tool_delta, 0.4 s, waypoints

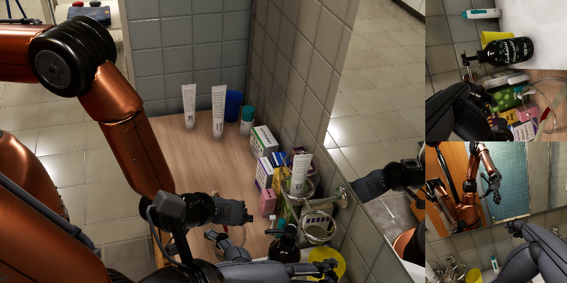R 74 404 283, 25 50 83, 95 1 -30, 81, tips 13 -31 89, 18 110 90, 3 111 91, -11 111 88. L 52 694 572, 14 69 70, -98 2 18, 12, tips 14 -22 90, 15 -57 92, 5 -36 63, -8 -34 55. Camera 860, 1 65 76, 100 -1 0

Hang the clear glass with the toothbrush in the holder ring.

R453456597491496505500t499500500i500499500m500500500r500500500 L443532518501529460499t500500500i500500500m500500499r500500500
